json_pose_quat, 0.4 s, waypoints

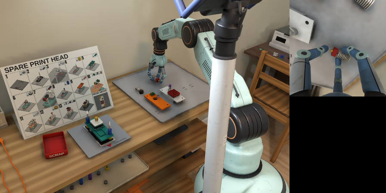R 591 -187 38, 0 0 -100, 100 -8 0, 34, tips 0 -36 146, 20 10 149, -14 10 147. Base. Camera -354 725 826, 61 -54 -57, -63 -77 6
{"arm": {"position": [0.591, -0.187, 0.038], "rotation": [0.000, -0.736, -0.677, 0.001], "gripper": 0.034, "thumb": [0.000, -0.036, 0.146], "index": [0.020, 0.010, 0.149], "middle": [-0.014, 0.010, 0.147]}, "base": [0.000, 0.000, 0.000]}

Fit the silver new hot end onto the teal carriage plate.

{"arm": {"position": [0.588, -0.179, 0.114], "gripper": 0.020, "index": [0.013, 0.008, 0.146], "middle": [-0.007, 0.009, 0.144]}}
